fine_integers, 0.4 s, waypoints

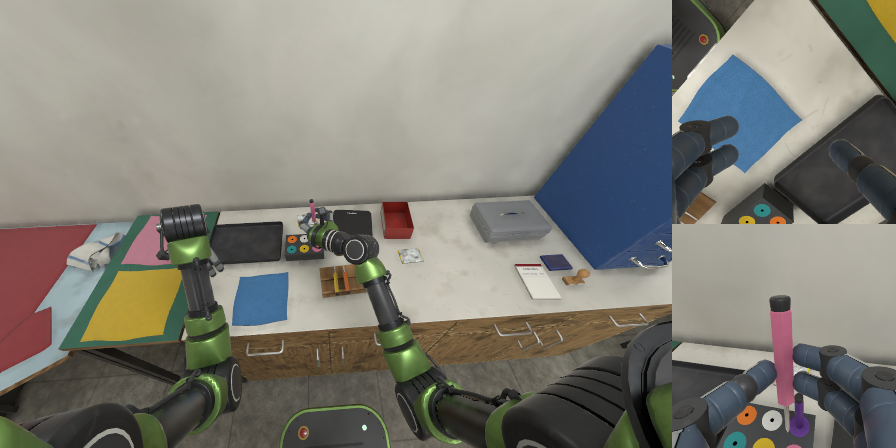R 662 29 1098, 92 24 -30, 26 -97 3, 10, tips 0 -14 145, 12 14 146, -12 13 147. L 528 333 1069, -1 0 -100, 75 66 -1, 66, tips 0 42 145, 12 -41 146, -12 -41 146. Base. Camera 112 -4 1690, 65 -4 -76, -7 -100 0
66215,2875,109826,-24090,-3407,-17738,1000,0,-1363,14528,1151,1418,14561,-1152,1276,14652,52850,33326,106870,-12944,-28546,36,6567,0,4206,14512,1151,-4071,14647,-1151,-4071,14647,0,0,0

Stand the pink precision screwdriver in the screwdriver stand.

67159,2781,97615,-21688,-3404,-20369,0,0,-608,14271,1151,787,14314,-1151,524,14368,52798,33306,106890,-12944,-28546,25,6594,0,4232,14513,1152,-4108,14649,-1152,-4108,14649,2,4,-2
